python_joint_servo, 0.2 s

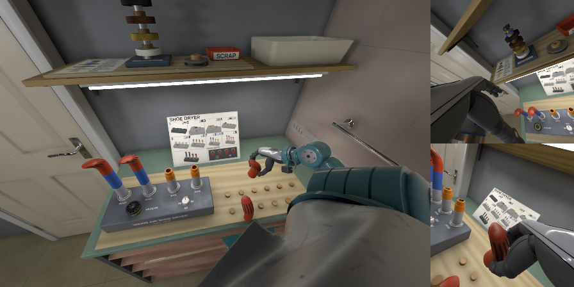R joints -41 26 52 134 64 -64 7, 266 -439 220, 21 25 -95, 95 -27 14, 34, tips 15 21 124, 21 70 125, 4 69 125. L joints 147 -19 -80 26 -86 107 -132, 402 -79 731, 0 0 -100, -100 0 0, 96, tips 15 12 123, 21 -106 124, 4 -106 125. Torso joints 461. Base. Camera 90 -57 678, 57 -51 -64, -67 -74 0
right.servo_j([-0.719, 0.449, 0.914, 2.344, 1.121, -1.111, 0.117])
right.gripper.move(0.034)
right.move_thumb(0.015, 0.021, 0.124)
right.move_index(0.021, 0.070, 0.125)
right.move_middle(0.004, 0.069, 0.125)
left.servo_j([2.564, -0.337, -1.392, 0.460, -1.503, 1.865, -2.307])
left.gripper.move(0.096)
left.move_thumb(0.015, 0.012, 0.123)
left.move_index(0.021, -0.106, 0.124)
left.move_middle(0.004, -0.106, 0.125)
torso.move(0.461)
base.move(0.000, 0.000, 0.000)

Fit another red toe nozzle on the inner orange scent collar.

right.servo_j([-0.584, 0.632, 0.754, 2.294, 1.178, -1.125, 0.103])
right.gripper.move(0.019)
right.move_thumb(0.016, 0.033, 0.122)
right.move_index(0.021, 0.062, 0.123)
right.move_middle(0.004, 0.064, 0.123)
